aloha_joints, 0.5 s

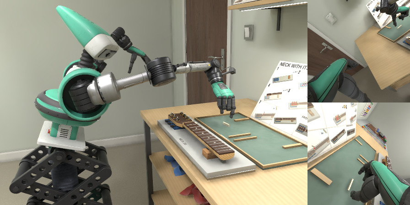R joints 124 11 -114 51 83 -103 118, 691 -190 65, 0 0 -100, 8 -100 0, 36, tips 15 12 125, 15 82 125, 6 44 74, -10 40 66, -22 39 60. L joints 112 75 -46 136 93 -104 58, 403 230 224, 0 0 -100, -100 0 0, 96, tips 15 12 123, 21 -106 124, 4 -106 125, -13 -107 122, -28 -104 102. Torso joints 112. Base. Camera 88 -1277 432, 24 94 -25, 97 -26 -5
[1.960, 1.312, -0.805, 2.371, 1.620, -1.817, 1.010, 1.00, 0.015, 0.012, 0.123, 0.021, -0.106, 0.124, 0.004, -0.106, 0.125, -0.013, -0.107, 0.122, -0.028, -0.104, 0.102, 2.164, 0.197, -1.992, 0.882, 1.447, -1.796, 2.055, 0.38, 0.015, 0.012, 0.125, 0.015, 0.082, 0.125, 0.006, 0.044, 0.074, -0.010, 0.040, 0.066, -0.022, 0.039, 0.060, 0.112, 0.000, 0.000, 0.000]

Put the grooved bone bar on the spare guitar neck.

[1.960, 1.313, -0.805, 2.371, 1.619, -1.817, 1.009, 1.00, 0.015, 0.012, 0.123, 0.021, -0.106, 0.124, 0.004, -0.106, 0.125, -0.013, -0.107, 0.122, -0.028, -0.104, 0.102, 2.144, 0.199, -1.993, 0.890, 1.437, -1.779, 2.070, 0.38, 0.015, 0.012, 0.125, 0.015, 0.082, 0.125, 0.006, 0.044, 0.074, -0.010, 0.040, 0.066, -0.021, 0.039, 0.060, 0.112, 0.000, 0.000, 0.000]
